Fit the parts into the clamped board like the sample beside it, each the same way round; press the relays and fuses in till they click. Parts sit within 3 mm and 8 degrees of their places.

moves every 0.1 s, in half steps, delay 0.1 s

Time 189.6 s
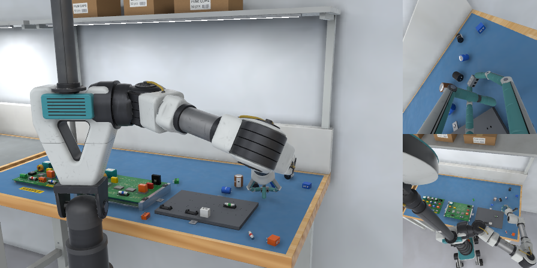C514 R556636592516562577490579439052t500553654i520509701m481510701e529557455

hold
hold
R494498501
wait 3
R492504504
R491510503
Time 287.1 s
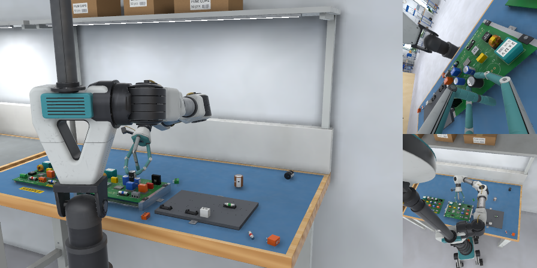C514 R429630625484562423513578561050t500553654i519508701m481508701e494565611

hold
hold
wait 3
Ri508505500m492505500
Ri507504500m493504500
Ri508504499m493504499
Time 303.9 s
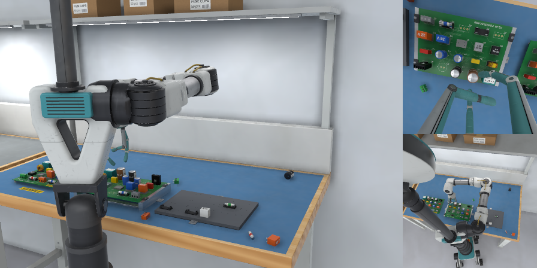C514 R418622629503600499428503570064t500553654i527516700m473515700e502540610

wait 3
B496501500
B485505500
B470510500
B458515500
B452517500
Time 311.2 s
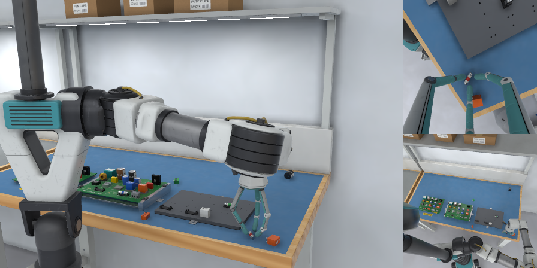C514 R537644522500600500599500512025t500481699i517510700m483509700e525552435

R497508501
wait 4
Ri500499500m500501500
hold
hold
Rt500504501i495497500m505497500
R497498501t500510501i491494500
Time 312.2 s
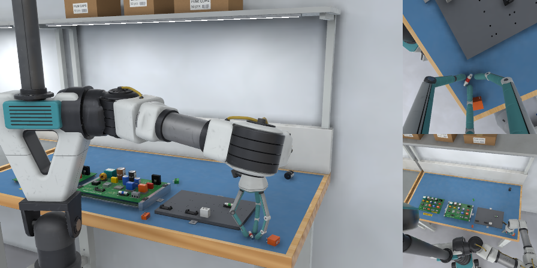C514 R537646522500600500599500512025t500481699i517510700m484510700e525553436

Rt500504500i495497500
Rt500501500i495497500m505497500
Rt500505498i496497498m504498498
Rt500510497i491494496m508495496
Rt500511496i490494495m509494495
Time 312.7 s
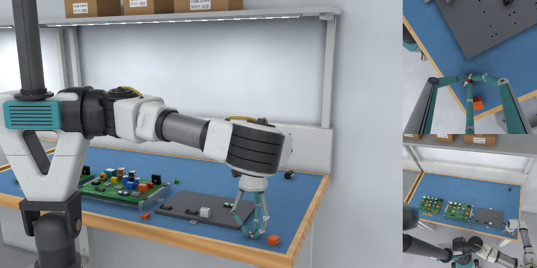C514 R537645522500600500599500512012t500486700i510506700m490506700e525553436

Rt500510497m508494497
Ri493494497
Rm505495498
hold
hold
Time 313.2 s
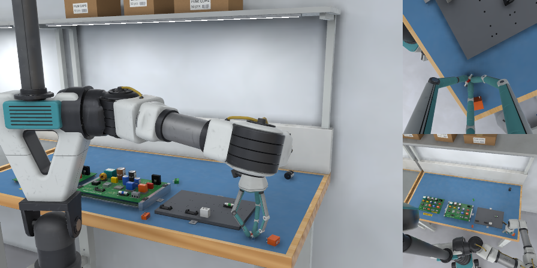C514 R537646522500600500599500512006t500488699i505506698m494506698e525552436

R497490501
R497480501e496506495
R497472501
R498470499
R498476499
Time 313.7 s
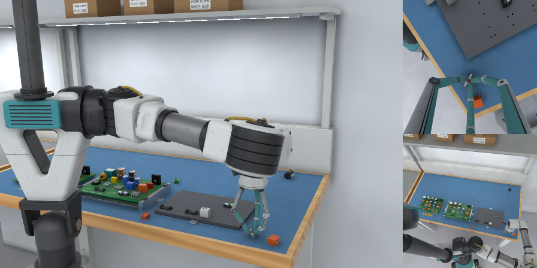C514 R537643522500600500599500512005t500489699i505506697m494506698e525553435

hold
hold
hold
hold
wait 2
R467492519501494498500
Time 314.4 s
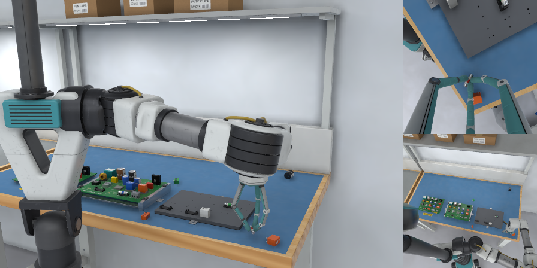C514 R537640522500600500599500512005t500489699i505506697m494506698e524552435

R435486538501486498500e521500526
R401480558500480500500e537500548
R384478568500476500500e548502572
R374478573500474500500e557498590
R371478574500472500500e560498610
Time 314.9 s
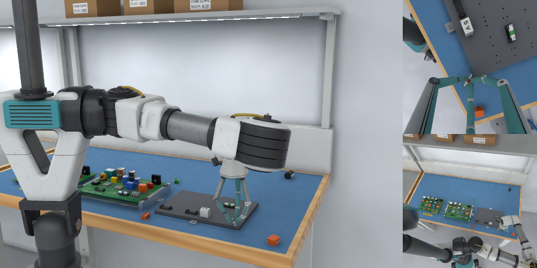C514 R521638531501600500597499523005t500489699i505506697m494506698e529552442

R368476574499472502500e563494627
R368476574499472502500e561488647
R370474575499472502500e554482664
R369476573500472500500
R369476573502472501500
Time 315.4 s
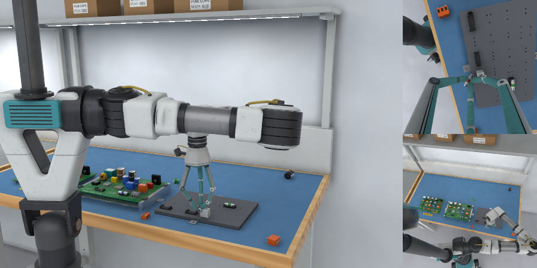C514 R494633547501600500590500543005t500489699i505506697m494506698e543550471

R369476573502472501500
R369476573501472503500
R368478574499472502500e469466702
R367482573500472500500e451466697
R367488573502472501500e433470685
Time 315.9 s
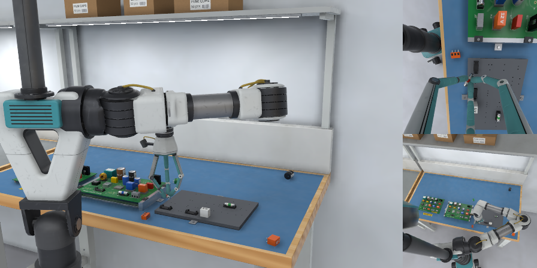C514 R467629563501600500580500560005t500489699i505506697m494506698e544543516

R367492573502472501500e423482668
R368496571502472501500e413486654
R368498571502472501500e399492642
R369500573502472501500e395494627
R368500574501472503500e394496611
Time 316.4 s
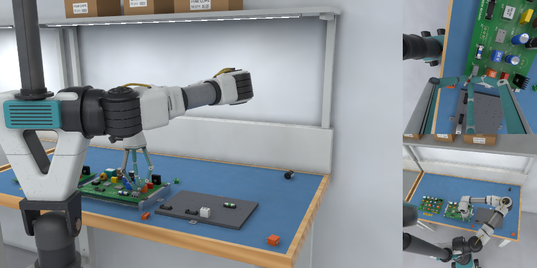C514 R440628579501600500566499575005t500489699i505506697m494506698e525538554

R369502573501472503500e390504599
R371500571502474501500
R374500569502474501500
R387500561502476501500
R409502551502480501500
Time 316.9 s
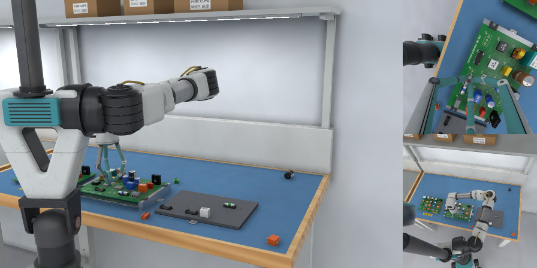C514 R413628594501600500550500587005t500489699i505506697m494506698e500538577

R437514534502486501500
R462524520
R482522509
hold
R496502499
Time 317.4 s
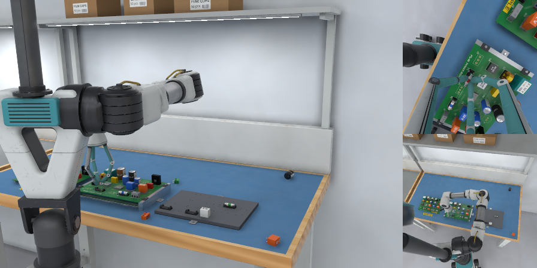C514 R402632600500600500543500590005t500489699i505506697m494506698e487541584

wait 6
R498498496
R499498494
hold
hold
hold
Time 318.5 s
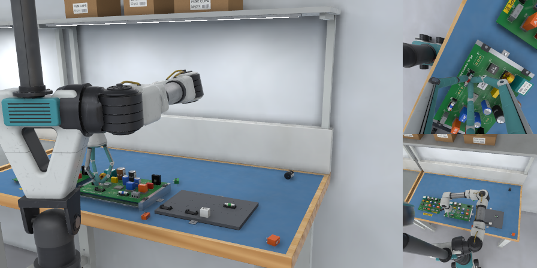C514 R402632600500600500543500590005t500489699i505506697m494506698e487542584

R497504498
R498510496
R498512496
R499510497
R498506499
R498504499
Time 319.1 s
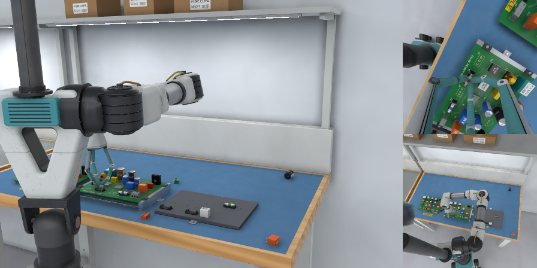C514 R402634600500600500543500590005t500489699i505506697m494506698e487543584

R497504498
hold
R497502498
R497502498
hold
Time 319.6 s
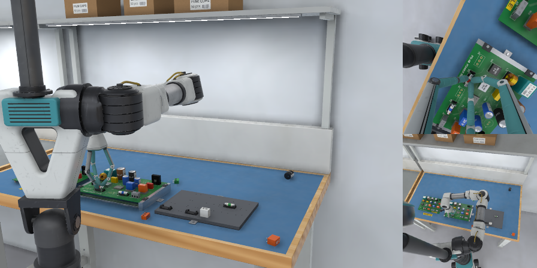C514 R402635600500600500543500590005t500490699i505506698m494507698e487543584

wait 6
R498498499
R498496499
hold
R497496498
hold
hold
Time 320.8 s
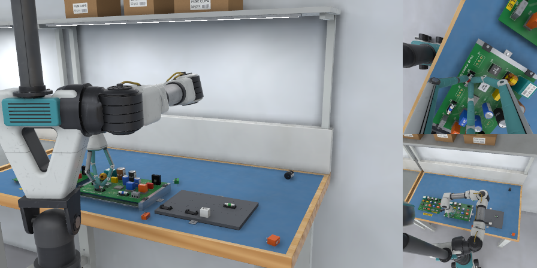C514 R402635600500600500543500590005t500490699i504506698m494507698e487543584

hold
hold
R497498498
R497500498
R497502498
hold
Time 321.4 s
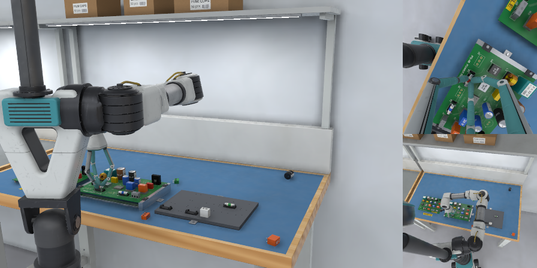C514 R402635600500600500543500590005t500490699i504507698m494507698e487543584

hold
R498502499
hold
hold
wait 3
Rt500507497i497494498m503495498
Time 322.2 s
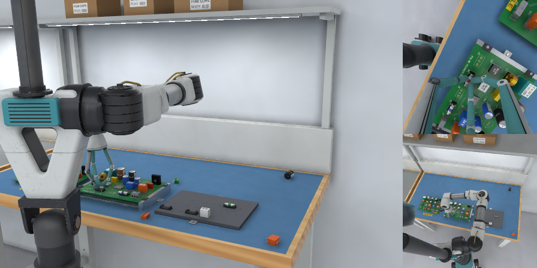C514 R402635600500600500543500590005t500490699i504506698m494506697e487544584

Rt500502499i502497500m499497500
Rt500497500i507500501m494500501
Rt500495501i509501502m492501502
Ri509501502m492501502
Rt500497501i507501502m494501502
Rt500499500m496500501
Ri505500501
Rt500501500i505500501m496500501
Rm496500501
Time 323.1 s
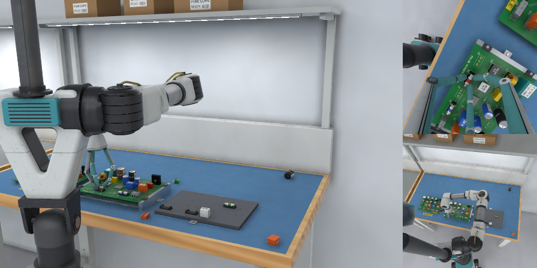C514 R402635600500600500543500590018t500484700i513508699m488508699e487544584

Rm495500501
hold
R498498496m495499501
R501494496
R502488494m497499501
R502482494i501499501
R499482494i498499500m500499500
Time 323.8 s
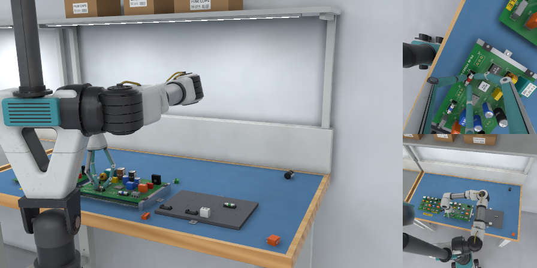C514 R402634600500600500543500590022t500485700i517508700m483508700e487543584

R497486498i497499500m502499500
Ri497500499m503500499
Rm503500499
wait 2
Rt500506500i495498500m505498500
hold
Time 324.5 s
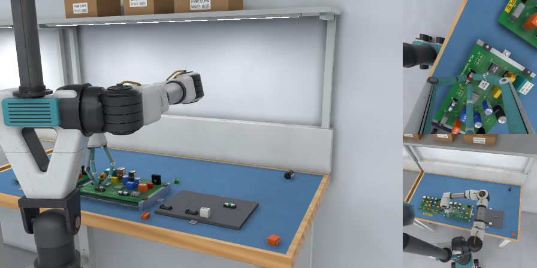C514 R402632600500600500543500590018t500485700i513508700m486507699e488542584

Rt500506500i496497500m504498500
Rt500506500i496497500m504498500
Rt500506500i496497500m504498500
Rt500505500i495498500m504498500
Ri495497500m504497500
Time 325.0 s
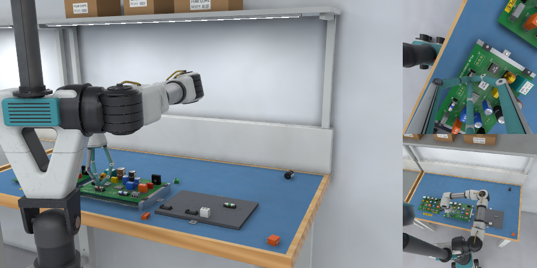C514 R402632600500600500543500590001t500495700i507504700m493504700e488542584

Rt500503499i497498499m502498499
Rt500507497i493495497m507496497
R499500497
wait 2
R497500498
hold
R497506498
R498510499
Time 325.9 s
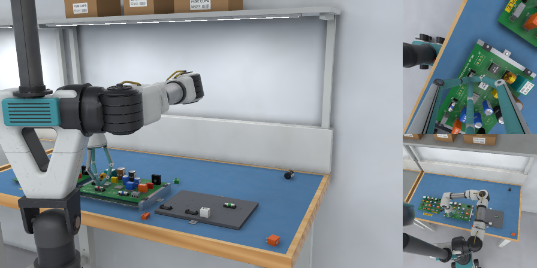C514 R402633599500600500543500590000t500496700i505504700m495504700e488542584

R498514499t500505498
R499514497i494496498
R498514496
Rt500508497i489492495m511492496
R498514496t500509496i488491494m512491495
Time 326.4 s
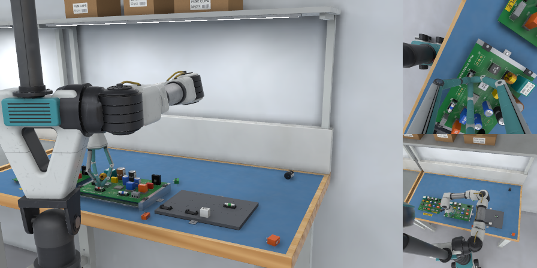C514 R402634600500600501543500590000t500497699i505505700m495505699e488543584

R498512496t500511496i486489493m514490494
Rt500512496i485489493m515489493
R498510496t500513495i484488492m516489492
Rt500514495i483487491m517488492
Rt500515494i481486490m518487491
Ri480485490m520486491
Rt500517493i479484489m521485490
R504494501499502502500t500518493i477484488m522485489
R515464506499506504500t500519492i476483487m523484488
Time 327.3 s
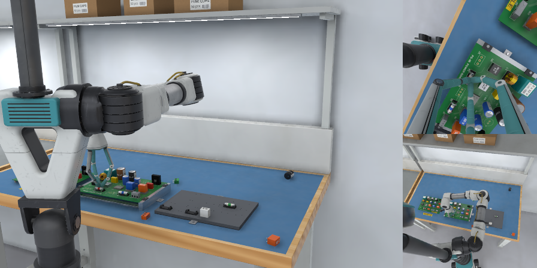C514 R402634600500600501543500590000t500498699i504506700m496505699e488543584

R540448520498516510500i475483486m524484487
R570448536498528520500t500521491i474482485m526483486
R595464546495538528500i473482485m527483486
R611476555493544531500t500520491i475483486m525484487
R614482557490546532500t500519492i476484487m524485488
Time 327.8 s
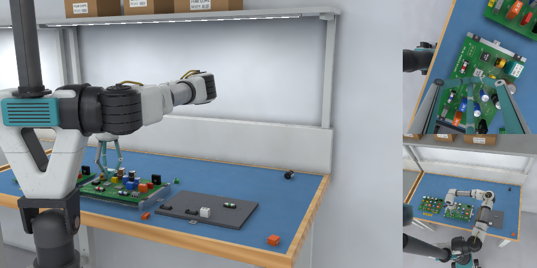C514 R411627605490599499554506584000t500498699i504504699m496504699e502542576

R614484557490546532500t500518492m523485488
R611490558487544532500i477485488m522486489e585526413
R611498558486544531500t500511496i486490493m513491494
R611504558483544532500t500503499i495496498m504496498
R613510559481542531500m504497498
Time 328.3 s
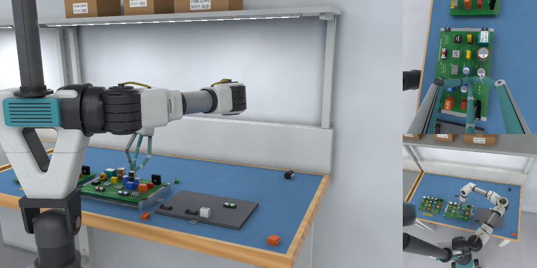C514 R434624617466594498575528560000t500498699i504504700m496504699e523548558

R613512559480542532500i495496498
R613514559478540531500
R611516558477540530500
R609516556475538529500
R601514551476534527500
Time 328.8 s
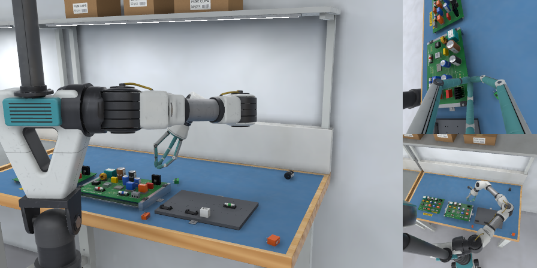C514 R457626630445583497579553530000t500496699i505505700m494504699e529556549

R587512543478528524500
R567514534482522519500t500504498
R546520525486516513500
R530520513492510509500
R514512505
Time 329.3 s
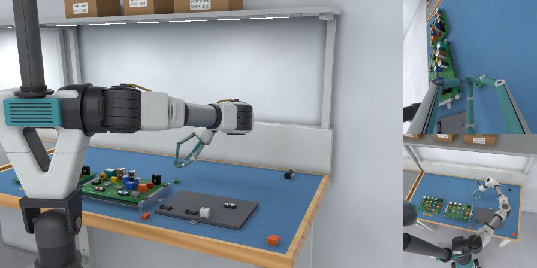C514 R474629639431572497572569505000t500496699i505504700m494504699e525563552

R504504501
Ri495497498
hold
hold
Rt500504499
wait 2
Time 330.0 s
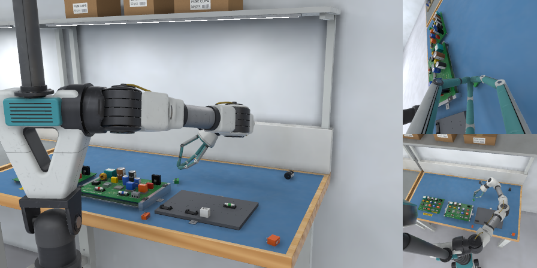C514 R476631641429571497571571502000t500496699i505504700m494504699e524564553

Rt500510495i506503499m495503499
Ri506502499m495502499
Rt500510495i506502499m494502499
Rt500510495i507502500m493502501
Rt500510495i506503500m493503501
Rt500510494i507503500m493504500
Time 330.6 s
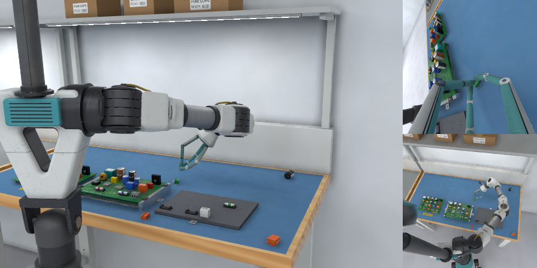C514 R476631641429571497571571502015t500510692i514509699m486508699e524564553

Rt500510494i507503500m494503500
Rt500510494i507504500m493504500
Rt500510494i506503501m494503501
Rt500510493i504502500
Rt500509493
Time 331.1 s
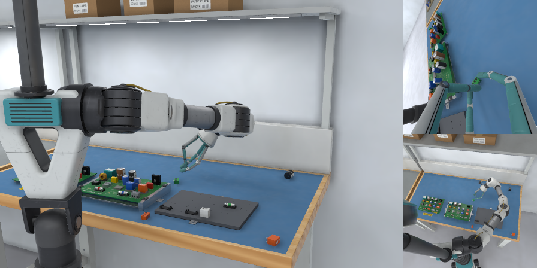C514 R476631641429571497571571502042t500526682i524514700m476514700e524564553

Rt500509493
Rt500509493
Rt500508492
Rt500508492
Rt500508492
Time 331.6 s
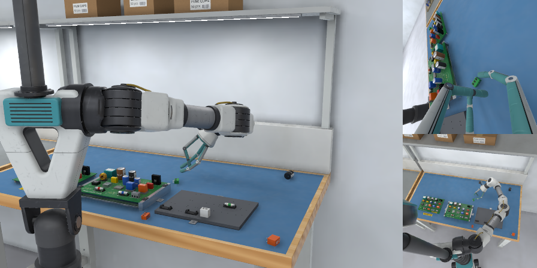C514 R476631641429571497571571502053t500541670i525514699m475514700e524564553

Rt500508492
Rt500507492
Rt500505493
Rt500503495
Rt500501496
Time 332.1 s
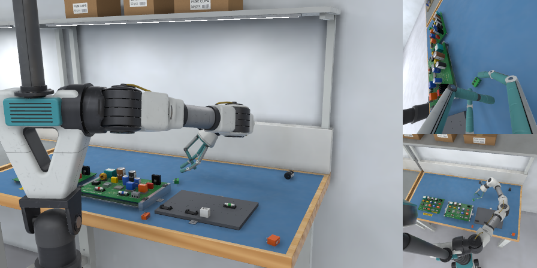C514 R476631641429571497571571502061t500552657i525514699m475514700e524564553

hold
Rt500500499
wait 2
R493512493
R488526489
R483536483
R479538481498498499500e498512496
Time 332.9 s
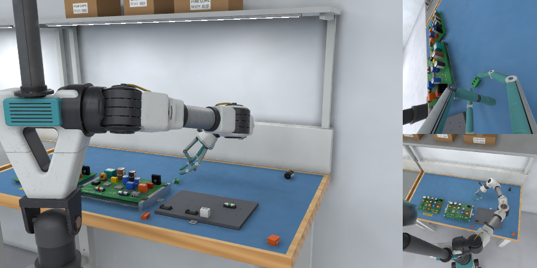C514 R475634640429571497571571502061t500553654i525514699m475514700e524565553

R482536480
R486530485
R490524490
R493520493
R495512497
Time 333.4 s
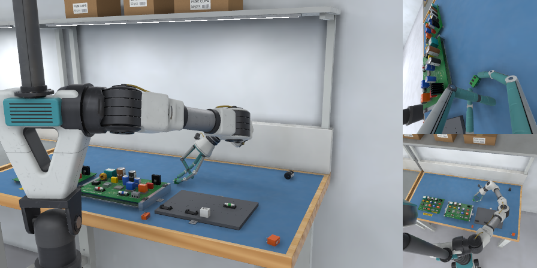C514 R472641637430571496571570502061t500553654i525514699m475514700e524567552

hold
hold
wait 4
Ri496498501m506497500
hold
Ri495497501m506497500
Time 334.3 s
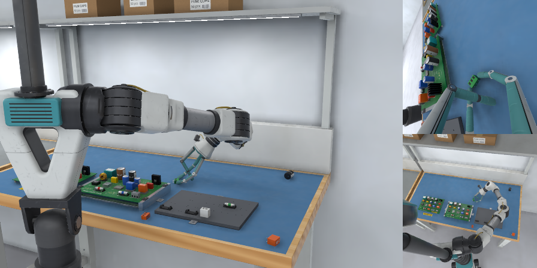C514 R472643637430571496571570502057t500553654i523513700m478513700e523568552

Ri494497500m506497500
Ri493497500m506497500
Ri493497499m506497500
Ri492497499m508497499
Ri493498499m508498499
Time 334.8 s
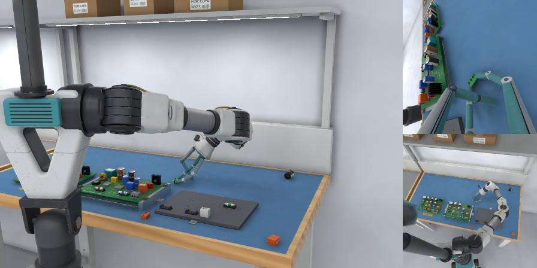C514 R472643637430571496571570502052t500553654i520510701m481509701e523568552

hold
Rm507500499
hold
hold
R497486498
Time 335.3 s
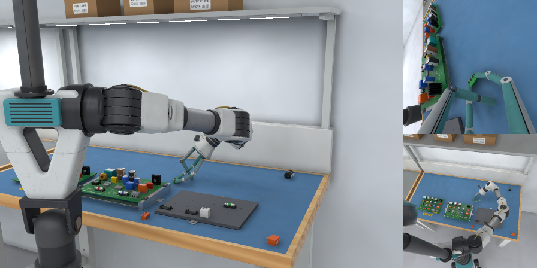C514 R472643637430571496571570502052t500553654i521510702m482509702e523568552

R497476498
R498466499
R499464497
R499470497
hold
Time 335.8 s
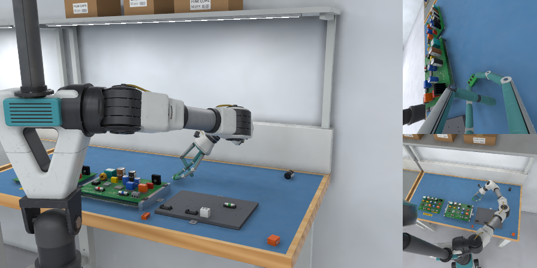C514 R472638637430571496571570502052t500553654i521510702m482509702e524567551

hold
hold
hold
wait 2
R470484487511496491500
R443468473525490481500
